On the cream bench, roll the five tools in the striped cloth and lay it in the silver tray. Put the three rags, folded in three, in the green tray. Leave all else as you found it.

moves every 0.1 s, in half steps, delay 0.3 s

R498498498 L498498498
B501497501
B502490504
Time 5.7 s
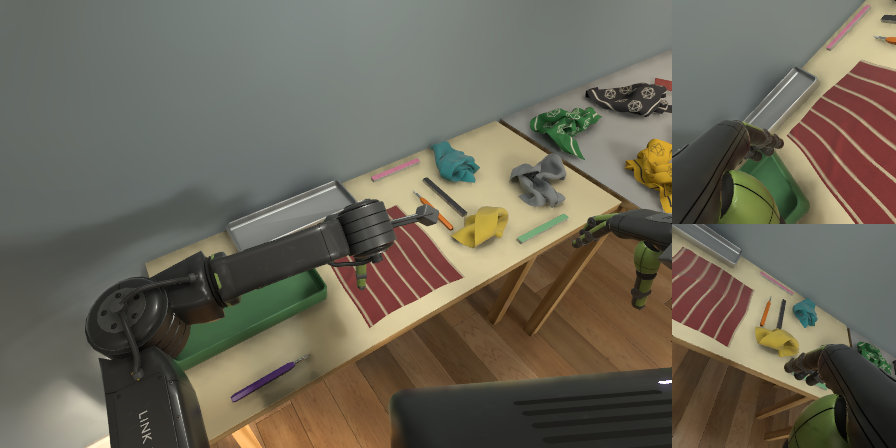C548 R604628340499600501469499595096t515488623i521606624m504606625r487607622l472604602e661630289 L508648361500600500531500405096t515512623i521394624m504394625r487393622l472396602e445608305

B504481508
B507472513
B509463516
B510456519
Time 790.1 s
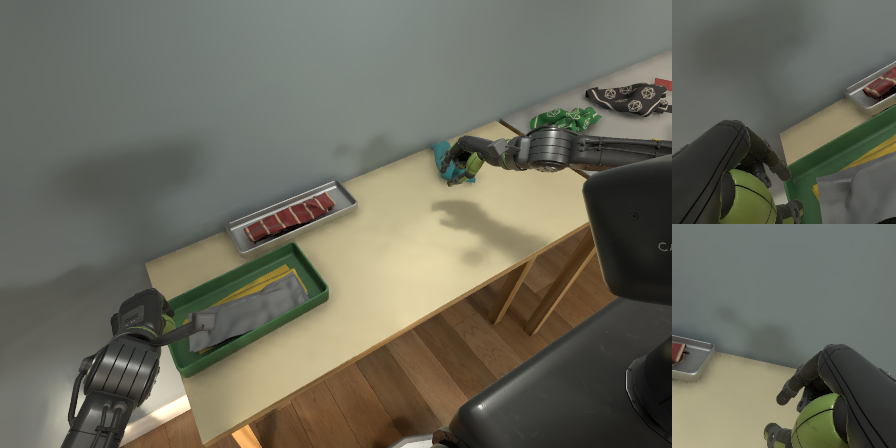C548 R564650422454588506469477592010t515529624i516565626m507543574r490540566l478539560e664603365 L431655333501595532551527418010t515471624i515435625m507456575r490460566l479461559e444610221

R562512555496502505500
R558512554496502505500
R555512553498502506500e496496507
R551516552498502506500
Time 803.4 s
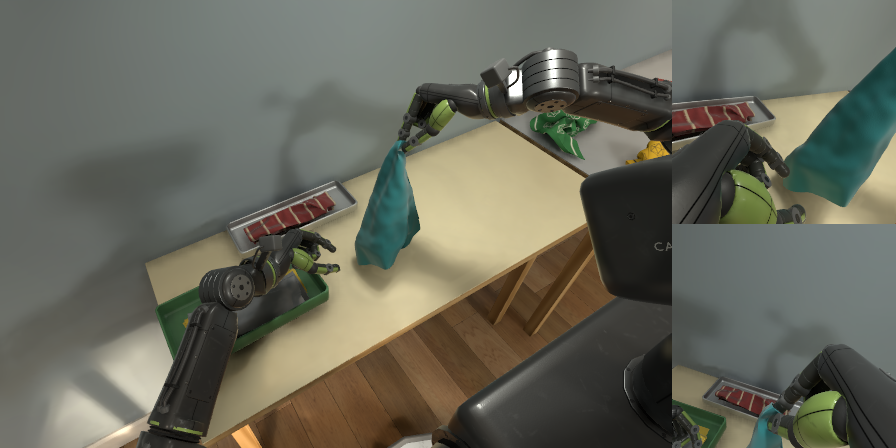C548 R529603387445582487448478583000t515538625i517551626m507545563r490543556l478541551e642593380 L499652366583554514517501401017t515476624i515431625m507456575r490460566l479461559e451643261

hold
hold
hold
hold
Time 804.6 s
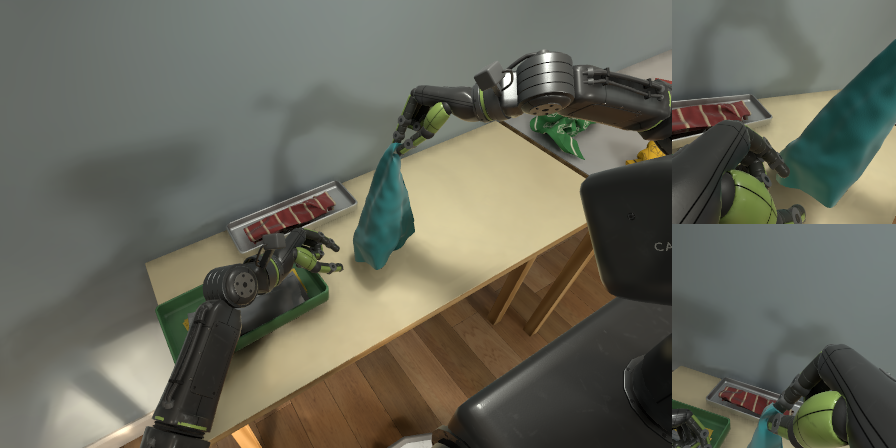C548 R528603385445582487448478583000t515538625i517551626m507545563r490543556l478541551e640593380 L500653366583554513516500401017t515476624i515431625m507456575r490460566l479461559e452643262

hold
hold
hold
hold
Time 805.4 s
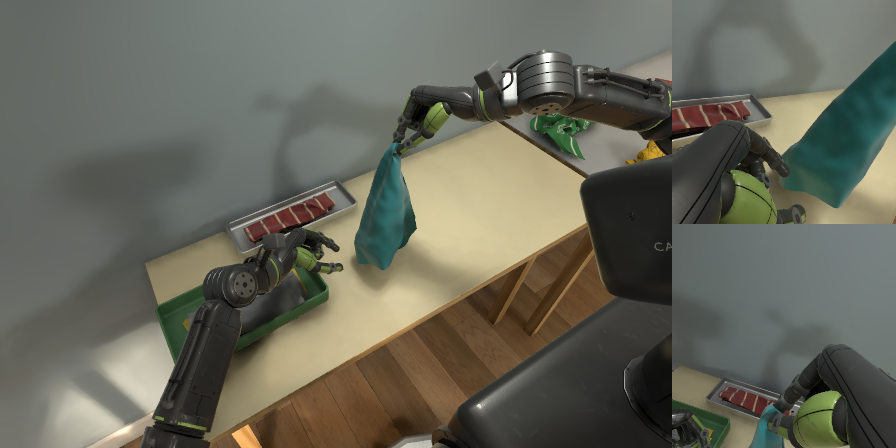C548 R528603385445582487448478583000t515538625i517551626m507545563r490543556l478541551e640593380 L500653366583554513516500401017t515476624i515431625m507456575r490460566l479461559e452643262

hold
hold
hold
hold
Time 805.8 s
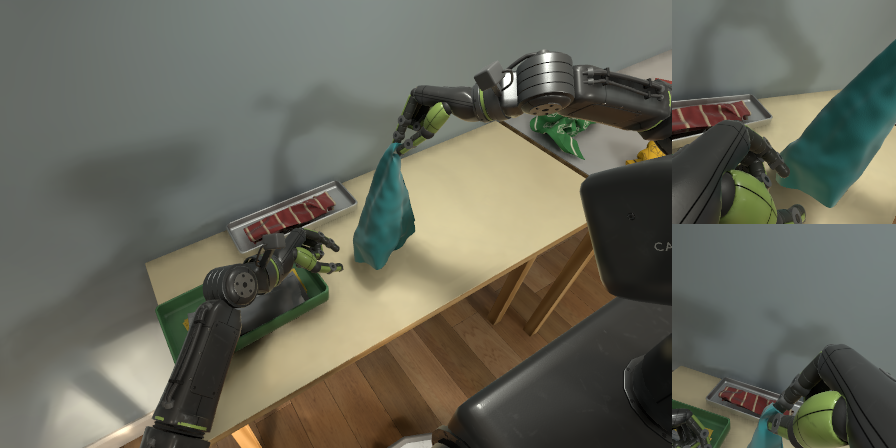C548 R528603385445582487448478583000t515538625i517551626m507545563r490543556l478541551e640593380 L500653366583554513516500401017t515476624i515431625m507456575r490460566l479461559e452643262

hold
hold
hold
hold
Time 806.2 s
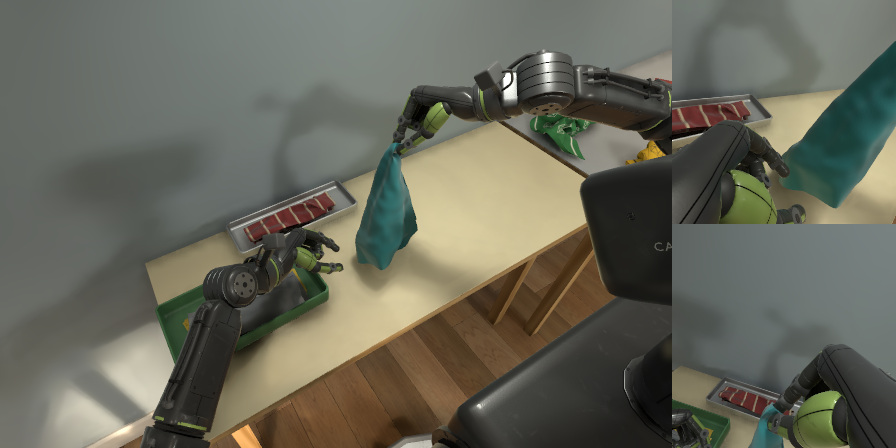C548 R528603385445582487448478583000t515538625i517551626m507545563r490543556l478541551e640593380 L500653366583554513516500401017t515476624i515431625m507456575r490460566l479461559e452643262

hold
hold
hold
hold
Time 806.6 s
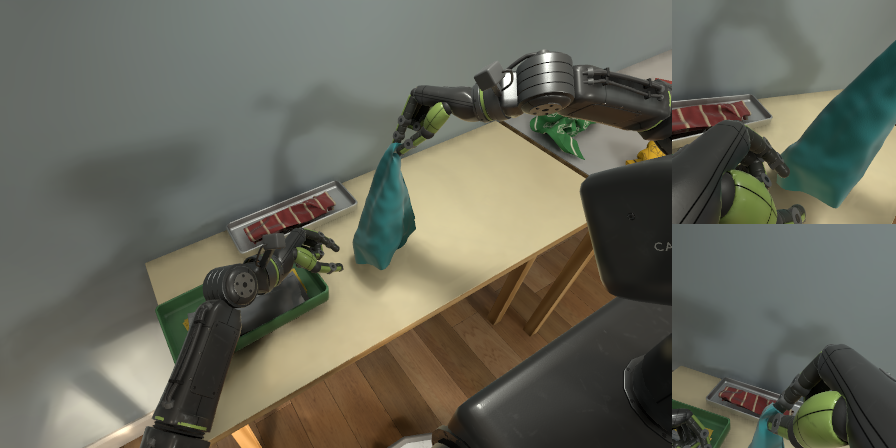C548 R528603385445582487448478583000t515538625i517551626m507545563r490543556l478541551e640593380 L500653366583554513516500401017t515476624i515431625m507456575r490460566l479461559e452643262

hold
hold
hold
hold
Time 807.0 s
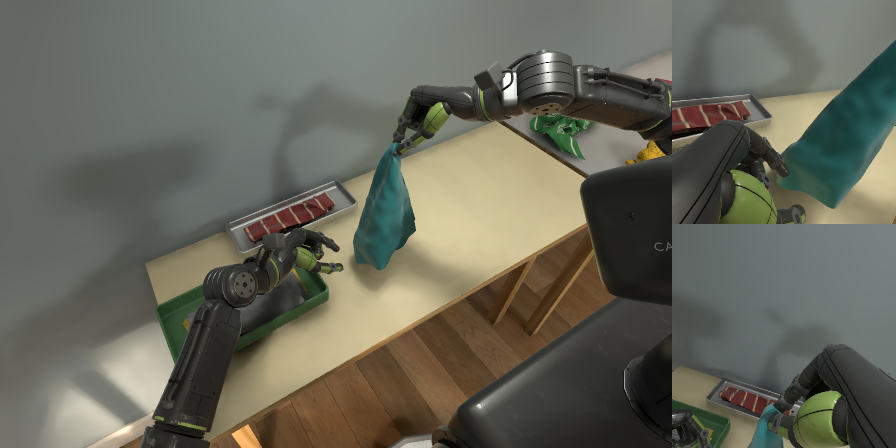C548 R528603385445582487448478583000t515538625i517551626m507545563r490543556l478541551e640593380 L500653366583554513516500401017t515476624i515431625m507456575r490460566l479461559e452643262

hold
hold
hold
hold
hold
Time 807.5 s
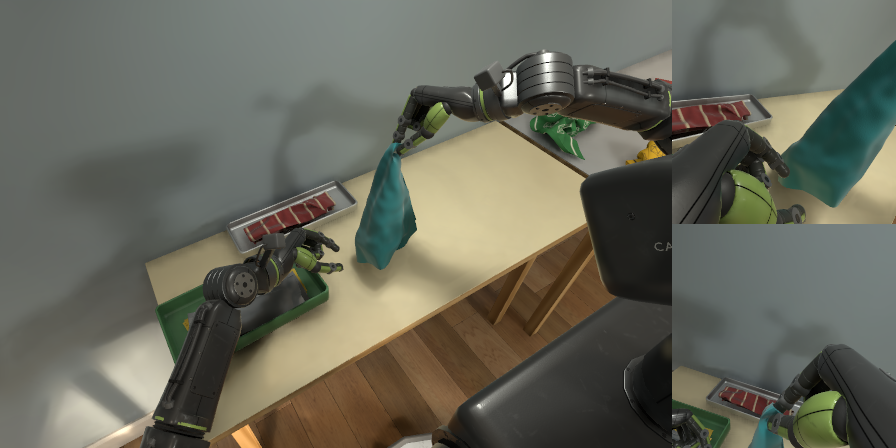C548 R528603385445582487448478583000t515538625i517551626m507545563r490543556l478541551e640593380 L500653366583554513516500401017t515476624i515431625m507456575r490460566l479461559e452643262

hold
hold
hold
hold
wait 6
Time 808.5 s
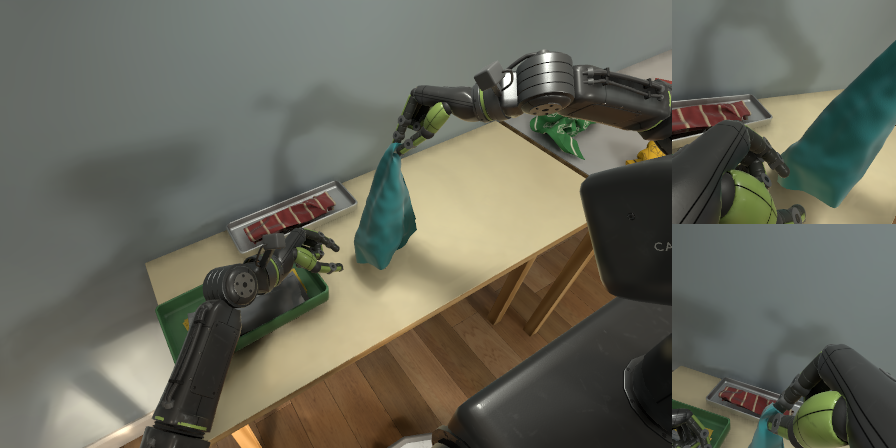C548 R528603385445582487448478583000t515538625i517551626m507545563r490543556l478541551e640593380 L500653366583554513516500401017t515476624i515431625m507456575r490460566l479461559e452643262

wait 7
R501498498500496500500
R501498498500494500500 L500496500
R501496498500494500500 L500496500500502500500
R501496498503492499500 L500498500
R501496498503488499500 L499498502
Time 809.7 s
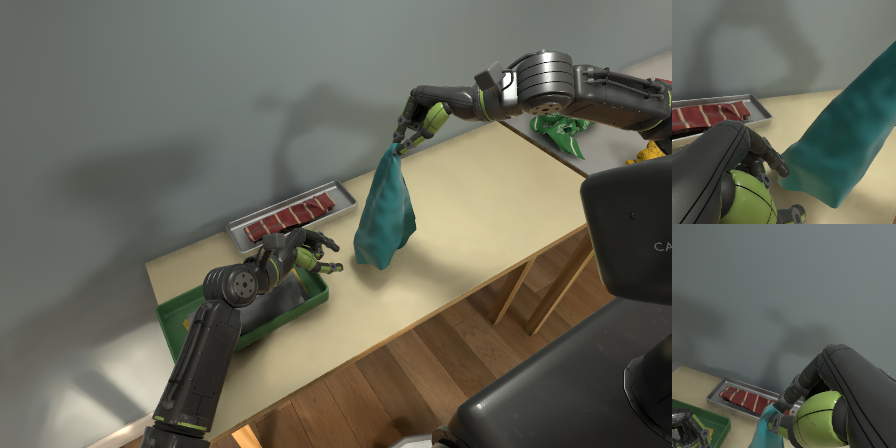C548 R528603385445582486447478582000t515538625i517551626m507545563r490543556l478541551e640593380 L500653366583554513516500401017t515476624i515431625m507456575r490460566l479461559e452643262

R501498498501486498500 L499496502502502501500
R501496496501484496500 L499496502
R501496496501482496500 L497496503500502500500
R501496498501480496500 L497496503499502502500
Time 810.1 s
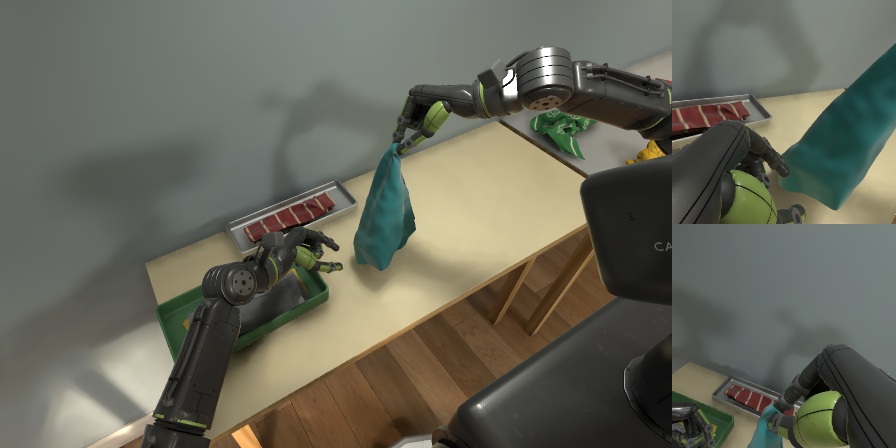C548 R528603385446583484443478579000t515538625i517551626m507545563r490543556l478541551e641594380 L500653367584554512515500401017t515476624i515431625m507456575r490460566l479461559e452643263

R501496498501478496500 L497496503499502502500
R501496498503476497500e497498501 L499496504500504500500
R501496496503476499500 L499496504500504500500
R501496496503476499500 L499496504
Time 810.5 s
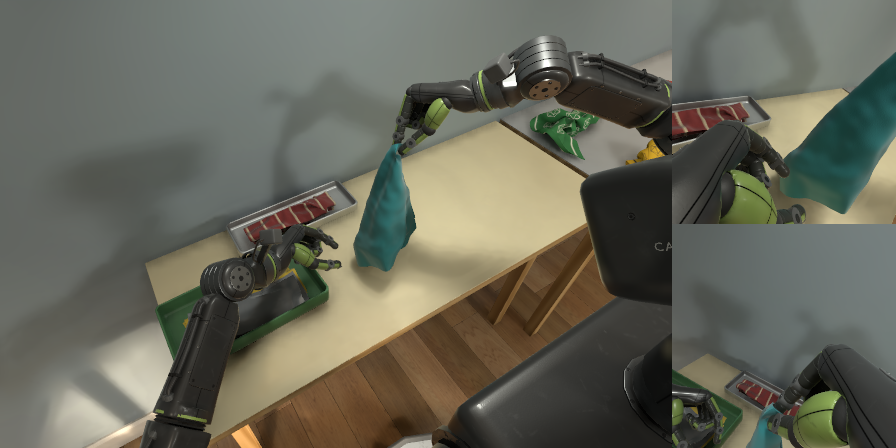C548 R528603385452585477431479569000t515538625i517551625m507545563r490543556l478541551e640594380 L499652368583554511513500401017t515476624i515431625m507456575r490460566l479461559e452643264

R501498496503476497500 L499496504501502503500
R501496496503476497500 L499494504501504503500
R501496498503478497500 L498496506
R501496498503478497500 L498496506499502502500
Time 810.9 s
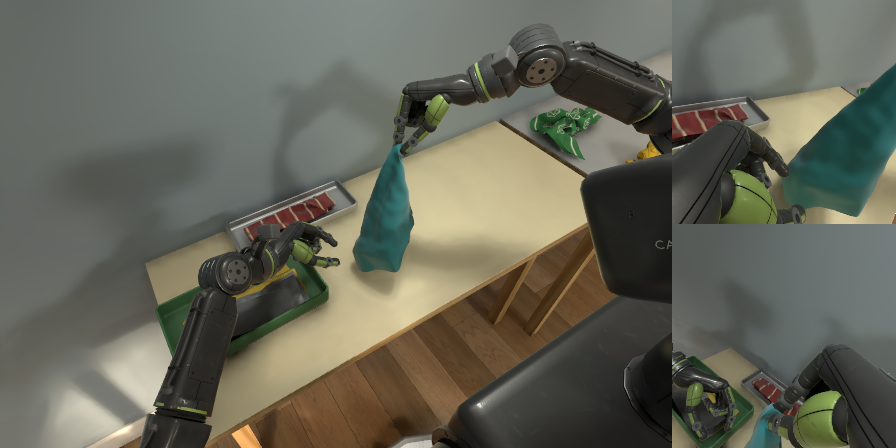C548 R528602385458586471419479556000t514538625i517551625m507545563r490543556l478541551e640594381 L499652369583554509511500401017t515476624i515431625m507456575r490460566l479461559e452642266

R499496496503476497500 L499496504499504502500
R501496496503476499500 L499496504
R501498496503478499500 L499496504500502500500
R501498496504478499500 L499496504499502502500
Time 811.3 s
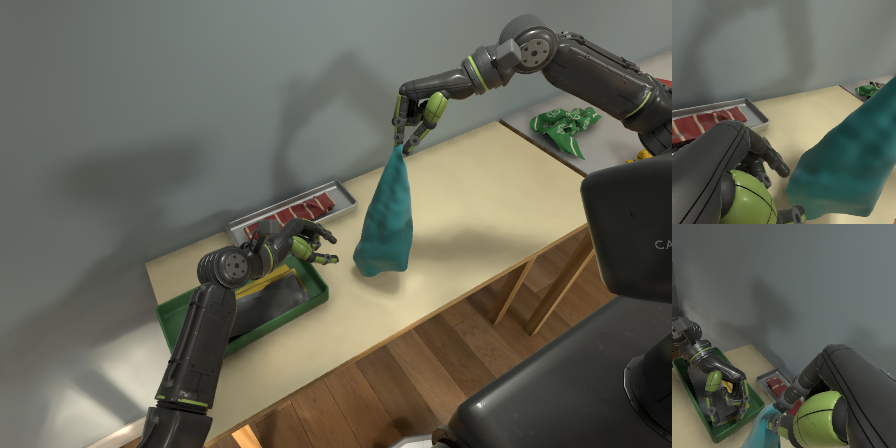C548 R529602385466588467411481540000t514538625i517551625m507545563r490543556l478541551e636595382 L498651370583556507509500400017t515476624i515431625m507456575r490460566l479461559e452642268

R501496496504476499500 L499496504501502503500
R501496496503478499500 L499498504501504503500
R499496496504478499500 L499496504
R499496496504478499500 L501496504500502500500
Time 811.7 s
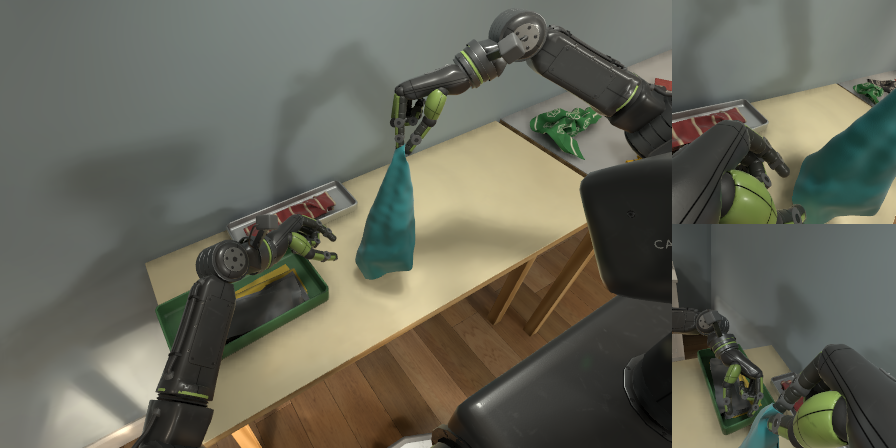C548 R529602384472589464405481526000t514538625i517551625m507545563r490543556l478541551e632596383 L498651371583556506507500400017t515476624i515431625m507456575r490460566l479461559e453641270

R501498496504478499500e480496504 L499496504499504502500
R501498496504478499500 L499496504
R501498496504478499500 L499496504501502503500
R501498496504478499500 L499500504
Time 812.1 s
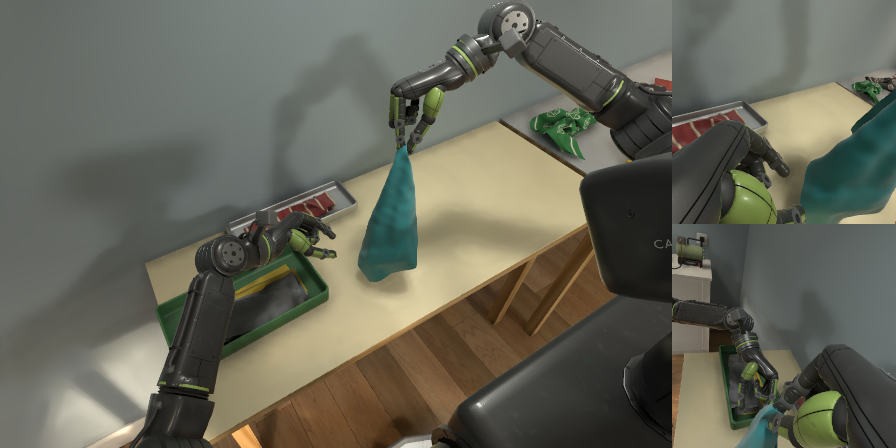C548 R529602384480590462402481506000t514538625i517551625m507545563r490543556l478541551e627597385 L498651373582557504504501400017t515476624i515431625m507456575r490460566l479461559e453641272

R501496496506478502500 L499496504500504500500
R502496494506478502500 L501496504499504502500
R501498496504480501500 L500496506
R501498496502486501500
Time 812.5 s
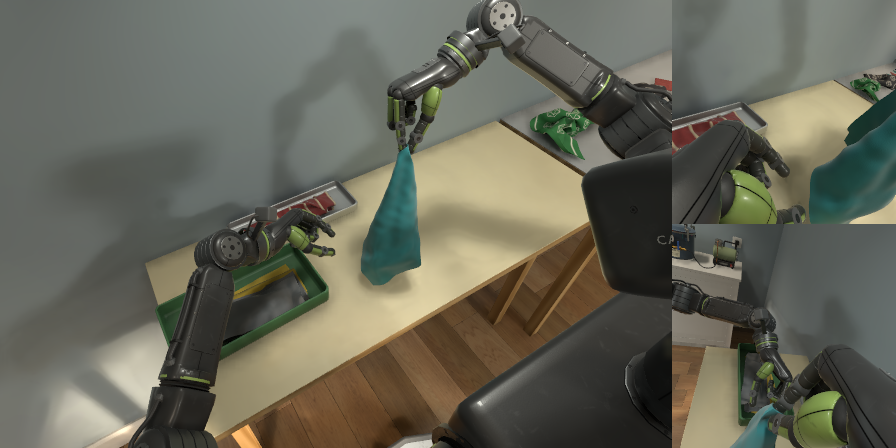C548 R529602384487592463402482489000t514538625i517551625m507545563r490543556l478541551e622596385 L497651374581558502502501400017t515476624i515431625m507456575r490460566l479461559e453640274

L501498498500502500500
hold
hold
hold
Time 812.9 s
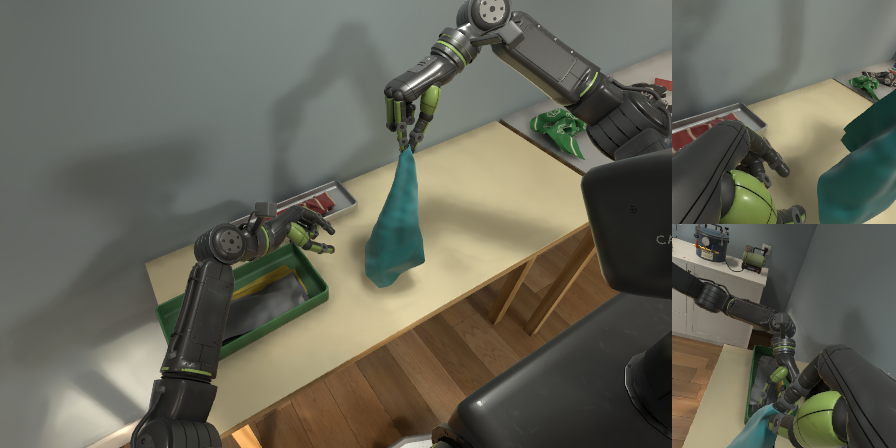C548 R530602383492593464405482475000t514538625i517551625m507545563r490543556l478541551e618597386 L497651375581559501501500400017t515476624i515431625m507456575r490460566l479461559e454639276

hold
R501496498504492501500 L501498503
R501496496506482502500 L501496504501502503500
R501498496506478502500 L501496504
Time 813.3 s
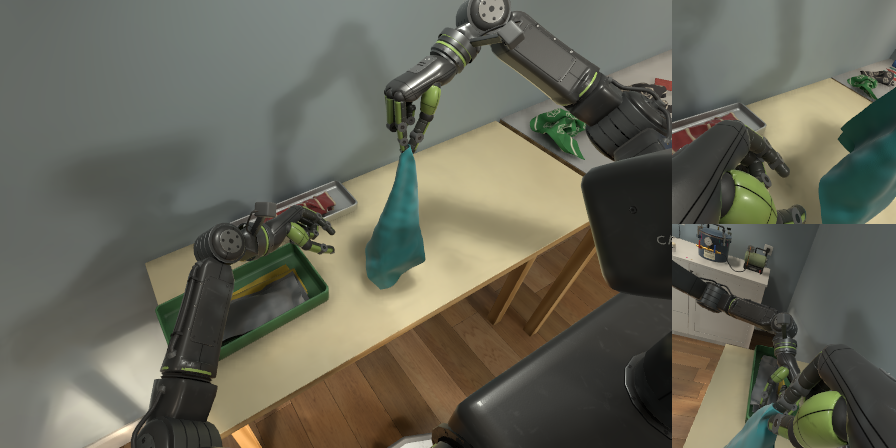C548 R530602383492593464405482475000t514538625i517551625m507545563r490543556l478541551e618597386 L497650375581559500500500400017t515476624i515431625m507456575r490460566l479461559e454639277

R501498496504478501500 L502496507499502502500
R502496494504478501500 L504496508499504502500
R502496494506476502500 L503496505
R502498494506476502500 L503498505502502501500
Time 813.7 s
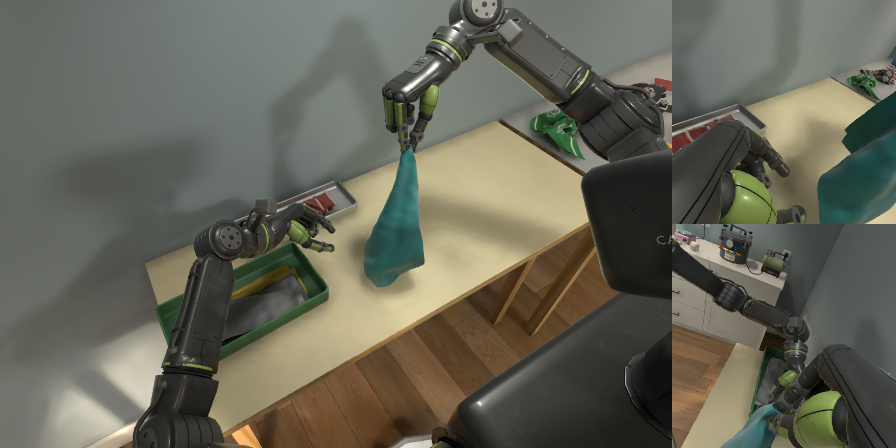C548 R530602383495594466409482462000t514538625i517551625m507545563r490543556l478541551e615596386 L497650376580560499499500400017t515476624i515431625m507456575r490460566l479461559e454639278

R502498494506478502500 L505498506501504503500
R504498495506478502500e475488500 L505496506
R504496495506478502500 L504496508499502502500
R501496496504478501500 L504498508499504502500
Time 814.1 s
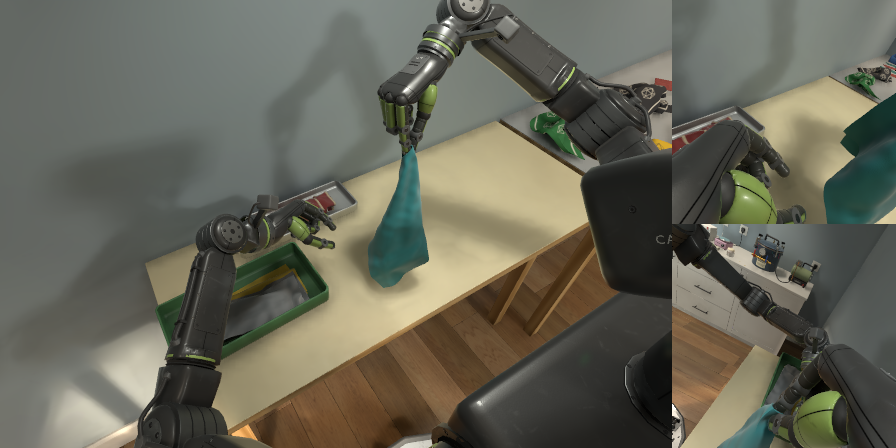C548 R530602382500595469417483446000t514539625i517551625m507545563r490543556l478541551e609596386 L497650378580560497496501400017t515476624i515431625m507456575r490460566l479461559e455638280

R501498496504478501500 L504496508
R502500494506478502500 L506498506501502503500
R502498494505478504500 L506496506501502503500
R502496494505478504500 L506496508501504503500
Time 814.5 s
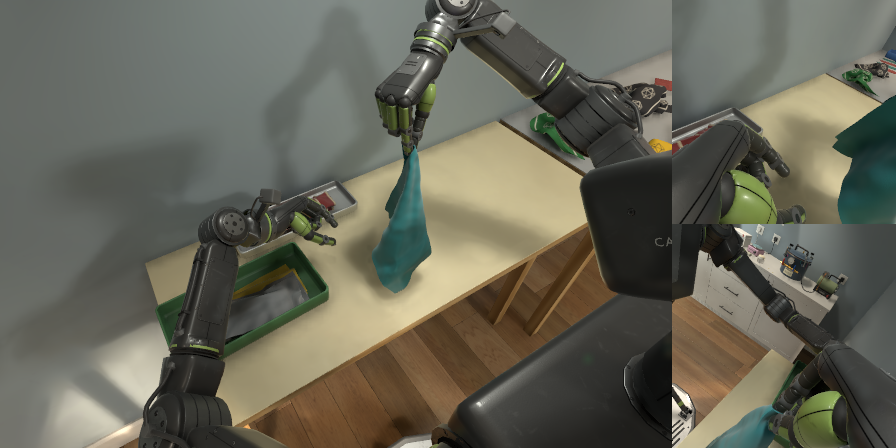C548 R531602382503596472427484434000t513539625i517551625m507545563r490543556l478541551e605594386 L498650380579562495494500400017t515476624i515431625m507456575r490460566l479461559e456638284

R504498495506478502500 L506496508
R504498495506476502500 L506498508499502502500
R502498494506478502500e478488495 L506498508499502502500
R502498494505478504500e482482497 L506496508501504503500
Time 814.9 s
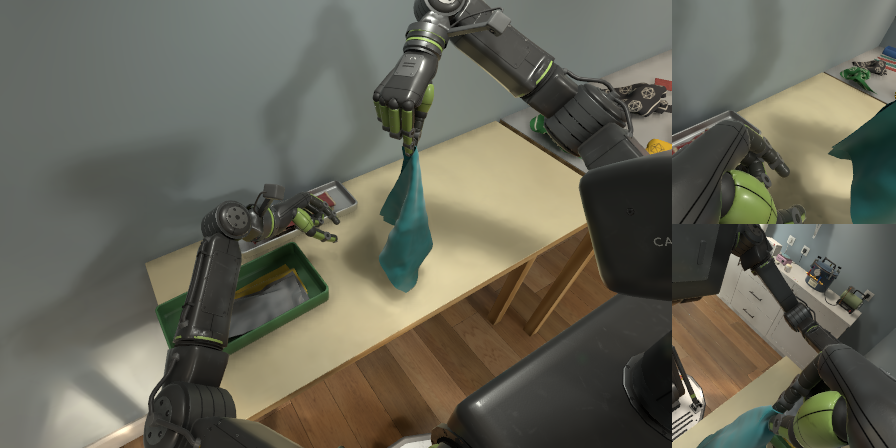C548 R531602381505597477439485422000t513539625i517551625m507545563r490543556l478541551e600593386 L499650382578563494491501400017t515476624i515431625m507456575r490460566l479461559e457637286

R504498495503478503500e487478496 L508496507
R502498494503478503500e489474494 L508496509499502502500
R502498494505478504500 L508498509499502502500
R504498495505476504500e483484495 L508498509501504503500
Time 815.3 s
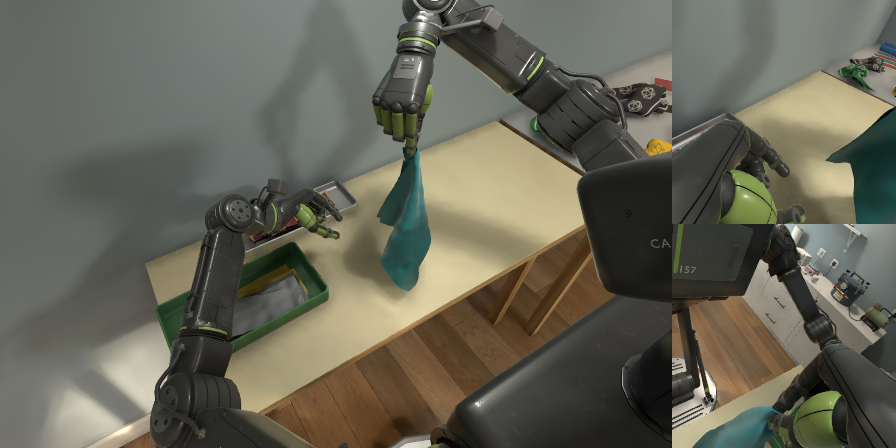C548 R531602381507598482456487411000t513539625i517551625m507545563r490543556l478541551e596591385 L500650384576564492489501401017t515476624i515431625m507456575r490460566l479461559e458636289

R504498495505478504500 L508498509501504503500
R504498495505480504500 L508496507
R502498492503482503500 L506498506499502502500
R502496494503484503500 L507498504
